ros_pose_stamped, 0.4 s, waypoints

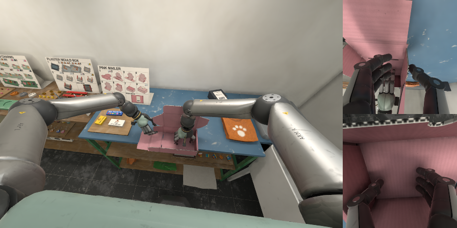R 506 -35 840, 1 1 -100, -1 100 1, 72, tips 0 -46 145, 23 44 146, 0 44 146, -23 44 147. L 555 171 879, -1 -57 -82, 100 -2 0, 36, tips 0 28 145, 23 -26 146, 0 -26 147, -23 -26 147. Base. Head 6 49. Camera 129 9 1539, 65 7 -75, 10 -99 0
right_pose: {position: {x: 0.5064, y: -0.0354, z: 0.8399}, orientation: {x: -0.005, y: 1.000, z: 0.005, w: 0.003}}
right_gripper: {position: 0.0719}
right_thumb: {thumb_x: 0.0000, thumb_y: -0.0458, thumb_z: 0.1447}
right_index: {index_x: 0.0230, index_y: 0.0437, index_z: 0.1463}
right_middle: {middle_x: 0.0000, middle_y: 0.0438, middle_z: 0.1464}
right_ring: {ring_x: -0.0230, ring_y: 0.0439, ring_z: 0.1466}
left_pose: {position: {x: 0.5546, y: 0.1710, z: 0.8792}, orientation: {x: 0.682, y: 0.667, z: -0.215, w: 0.210}}
left_gripper: {position: 0.0362}
left_thumb: {thumb_x: 0.0000, thumb_y: 0.0281, thumb_z: 0.1451}
left_index: {index_x: 0.0230, index_y: -0.0261, index_z: 0.1465}
left_middle: {middle_x: 0.0000, middle_y: -0.0258, middle_z: 0.1467}
left_ring: {ring_x: -0.0230, ring_y: -0.0262, ring_z: 0.1467}
base: {forward: 0.0000, left: 0.0000, turn_left: 0.000}
head: {pan: 0.104, tilt: 0.854}

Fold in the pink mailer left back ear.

right_pose: {position: {x: 0.5063, y: -0.0359, z: 0.8281}, orientation: {x: -0.005, y: 1.000, z: 0.005, w: 0.004}}
right_gripper: {position: 0.0742}
right_thumb: {thumb_x: 0.0000, thumb_y: -0.0458, thumb_z: 0.1468}
right_index: {index_x: 0.0230, index_y: 0.0468, index_z: 0.1484}
right_middle: {middle_x: 0.0000, middle_y: 0.0464, middle_z: 0.1470}
right_ring: {ring_x: -0.0230, ring_y: 0.0452, ring_z: 0.1464}
left_pose: {position: {x: 0.5258, y: 0.1580, z: 0.8792}, orientation: {x: 0.695, y: 0.664, z: -0.142, w: 0.238}}
left_gripper: {position: 0.0365}
left_thumb: {thumb_x: 0.0000, thumb_y: 0.0277, thumb_z: 0.1450}
left_index: {index_x: 0.0230, index_y: -0.0265, index_z: 0.1465}
left_middle: {middle_x: 0.0000, middle_y: -0.0267, middle_z: 0.1468}
left_ring: {ring_x: -0.0230, ring_y: -0.0263, ring_z: 0.1469}
base: {forward: -0.0001, left: -0.0001, turn_left: -0.001}
head: {pan: 0.107, tilt: 0.854}
